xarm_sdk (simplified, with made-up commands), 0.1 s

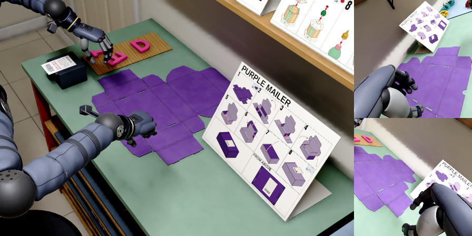R 444 -292 197, 15 19 -97, 87 45 22, 19, tips 15 22 125, 15 68 126, 6 43 74, -9 40 66, -21 39 60. L 469 123 198, 10 -20 -97, -81 55 -19, 30, tips 15 -24 125, 21 -69 126, 4 -69 125, -12 -69 122, -27 -70 109. Base. Camera 96 -1261 1182, 33 67 -67, 90 -44 -1
right.set_servo_cartesian([444.4, -291.5, 196.6, 167.1, -5.7, 118.8])
right.set_gripper_position(168)
right.move_thumb(15.2, 21.5, 125.0)
right.move_index(15.2, 67.7, 125.8)
right.move_middle(6.4, 43.4, 74.5)
right.move_ring(-9.5, 39.8, 65.6)
right.move_little(-21.1, 39.1, 59.7)
left.set_servo_cartesian([468.7, 123.3, 197.5, -168.8, -6.3, -125.3])
left.set_gripper_position(266)
left.move_thumb(15.2, -24.1, 124.6)
left.move_index(20.9, -68.9, 125.7)
left.move_middle(4.1, -69.2, 125.4)
left.move_ring(-12.4, -69.4, 121.7)
left.move_little(-27.5, -69.9, 109.3)
base.move(0.0, 0.0, 0.0)

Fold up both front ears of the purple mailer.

right.set_servo_cartesian([453.7, -279.5, 180.7, 163.8, -6.0, 125.1])
right.set_gripper_position(4)
right.move_thumb(16.2, 37.5, 121.0)
right.move_index(17.2, 49.7, 120.8)
right.move_middle(6.4, 43.4, 71.5)
right.move_ring(-10.4, 40.8, 63.6)
right.move_little(-21.1, 39.1, 57.7)
left.set_servo_cartesian([468.3, 132.8, 181.6, -166.1, -6.7, -132.6])
left.set_gripper_position(226)
left.move_thumb(15.2, -27.1, 123.6)
left.move_index(20.9, -65.9, 124.7)
left.move_middle(4.1, -68.2, 124.4)
left.move_ring(-12.4, -66.9, 121.7)
left.move_little(-27.5, -68.8, 109.1)
